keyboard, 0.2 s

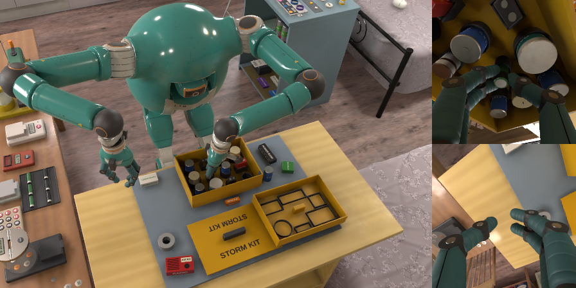R -240 985 691, 0 100 -1, 100 0 -9, 18, tips 0 -18 146, 12 17 147, -12 17 147. L 15 1127 830, -18 98 8, -31 2 -95, 8, tips 0 12 145, 12 -13 146, -12 -14 146. Base. Camera 1893, 2 76 64, 100 -3 0

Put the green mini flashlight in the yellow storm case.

R> x1 L> f2 x8
